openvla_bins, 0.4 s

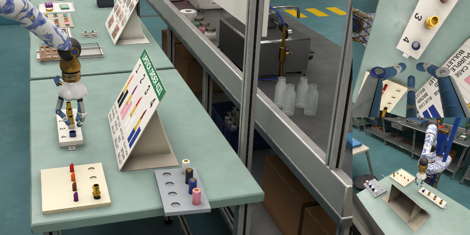R -338 11 1795, -1 90 44, 97 -10 22, 27, tips 0 -21 147, 18 11 146, -19 11 146. Base. Camera 883, 0 -90 -43

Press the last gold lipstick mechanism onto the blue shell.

153 159 65 128 128 128 48 128 128 128 128 128 128 128 128 128 128 128 128
